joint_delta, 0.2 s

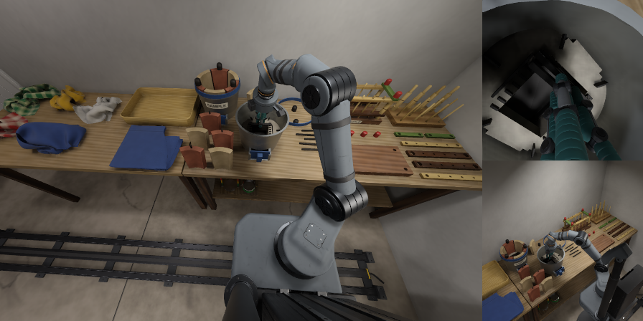R joints 37 -67 34 80 -25 65 -75, 611 109 100, 21 0 -98, 98 0 21, 16. Torso joints 595. Base. Camera 9 173 675, 54 3 -84, 6 -100 0

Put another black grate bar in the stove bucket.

R503496503505503491504484 B500500500
